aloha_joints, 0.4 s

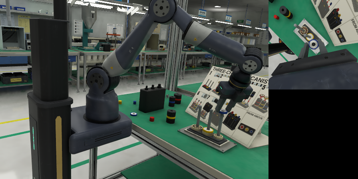R joints 61 44 67 22 84 54, 370 -385 152, 22 38 -90, 86 -50 0, 35. Torso joints 464. Base. Camera -428 -757 413, 64 73 -25, 76 -64 7
[1.064, 0.773, 1.163, 0.389, 1.457, 0.940, 0.32, 0.464, 0.000, 0.000, 0.000]

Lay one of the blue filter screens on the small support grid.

[1.064, 0.823, 1.197, 0.394, 1.379, 0.908, 0.27, 0.464, 0.000, 0.000, 0.000]
